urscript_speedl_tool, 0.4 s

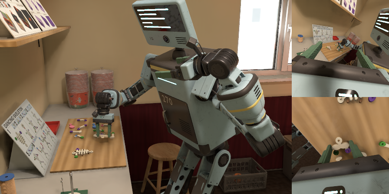R -249 646 1540, -3 99 -12, -98 0 19, 54. L 79 173 1001, -70 16 70, 65 -27 71, 110. Base. Camera 1528, 0 27 96, 100 2 0

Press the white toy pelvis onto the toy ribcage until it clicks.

speedl(in_tool([0.064, 0.000, 0.015, -0.09, -0.01, 0.72]), a=5) # right
rq_move(152) # right
speedl(in_tool([0.000, 0.000, 0.000, 0.00, 0.00, 0.00]), a=5) # left
rq_move(0) # left
set_base([0.000, 0.000, 0.000])
